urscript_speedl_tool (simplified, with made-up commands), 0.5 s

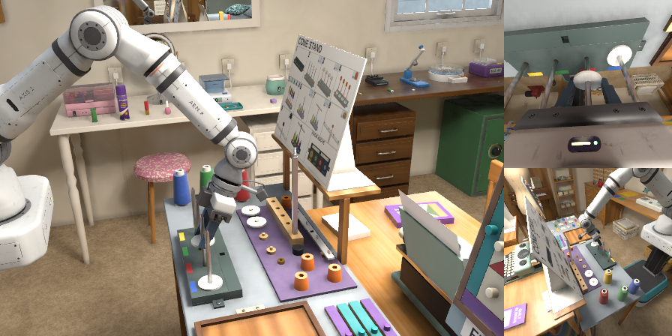R -132 571 958, -43 90 -11, 25 1 -97, 49. Camera 671, -1 39 92, 100 3 0

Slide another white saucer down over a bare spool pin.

speedl(in_tool([0.049, 0.000, 0.101, 0.00, 0.00, 0.00]), a=5)
rq_move(148)
